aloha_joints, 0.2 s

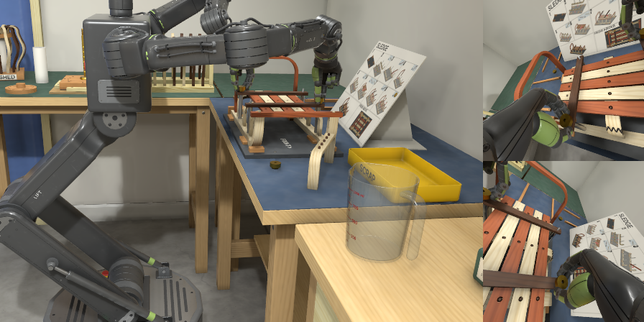R joints 100 36 -93 77 114 -61 -28, 573 -117 973, 0 -1 -100, 42 91 0, 19, tips 16 30 124, 24 63 125, 6 64 125, -10 43 56, -22 41 51. L joints 121 15 -103 123 88 -99 138, 375 51 973, 0 0 -100, -82 -58 0, 20, tips 14 -29 124, 24 -65 125, 6 -65 125, -10 -42 56, -22 -42 51. Torso joints 341. Base. Camera 108 -1483 1264, 17 93 -33, 99 -17 4
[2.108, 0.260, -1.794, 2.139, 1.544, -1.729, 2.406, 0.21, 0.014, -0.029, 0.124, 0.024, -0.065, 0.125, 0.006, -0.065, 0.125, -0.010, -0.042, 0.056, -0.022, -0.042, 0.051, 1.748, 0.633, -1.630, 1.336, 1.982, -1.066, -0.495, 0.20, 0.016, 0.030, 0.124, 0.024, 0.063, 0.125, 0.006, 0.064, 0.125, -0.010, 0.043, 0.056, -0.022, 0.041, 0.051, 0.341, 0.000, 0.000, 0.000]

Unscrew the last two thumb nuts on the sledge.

[2.172, 0.135, -1.888, 1.964, 1.791, -1.760, 2.694, 0.06, 0.017, -0.042, 0.121, 0.023, -0.059, 0.123, 0.006, -0.059, 0.123, -0.011, -0.044, 0.055, -0.022, -0.042, 0.051, 1.678, 0.505, -1.528, 1.041, 2.152, -1.354, -1.039, 0.04, 0.015, 0.043, 0.120, 0.022, 0.056, 0.123, 0.006, 0.056, 0.122, -0.010, 0.043, 0.056, -0.021, 0.041, 0.052, 0.341, 0.000, 0.000, 0.000]
